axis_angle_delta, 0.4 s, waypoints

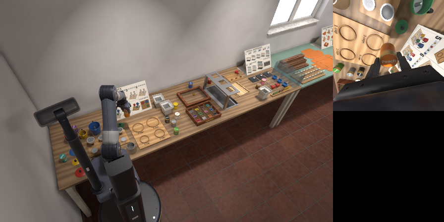R 487 -241 234, 13 -15 -98, 77 63 1, 49. Base. Camera -756 47 1510, 61 -34 -72, -47 -88 1

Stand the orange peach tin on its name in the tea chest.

position: -1.0 -1.7 0.2; rotation: -0.85 0.49 -0.18 0.2; gripper: 3.9
base: 0.0 0.0 0.0
